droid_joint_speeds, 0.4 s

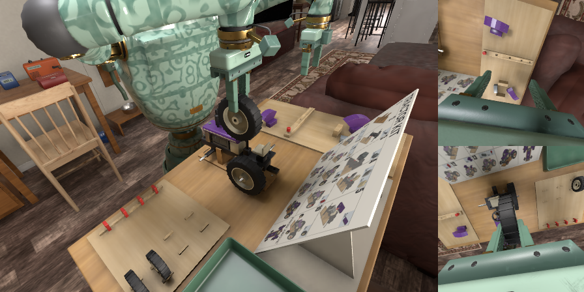R joints 115 24 -93 90 -113 115 19, 501 -90 270, -1 -1 -100, 17 -99 0, 28. L joints 128 62 -114 116 136 -105 94, 435 301 226, -1 0 -100, -17 99 1, 81. Torso joints 295. Base. Camera 829 -388 498, -64 45 -61, 63 77 -9

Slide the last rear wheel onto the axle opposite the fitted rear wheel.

[-0.05, -0.66, 0.05, -0.47, 0.00, -0.03, 0.21, 1.00, 0.00, 0.00, 0.00, 0.00, 0.00, 0.00, 0.00, 0.26, 0.000, 0.000, 0.000, 0.000]
